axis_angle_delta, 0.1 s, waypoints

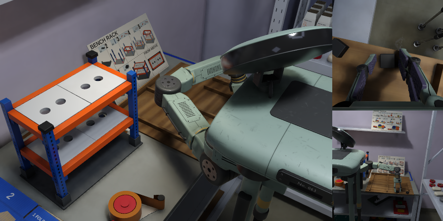R 356 -538 35, -37 -7 -93, -20 98 0, 50. Base. Camera -35 729 1043, 42 -65 -63, -83 -56 2

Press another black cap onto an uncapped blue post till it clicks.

position: 0.0 0.0 0.0; rotation: -0.44 -0.53 0.73 0.7; gripper: 2.2
base: 0.0 0.0 0.0
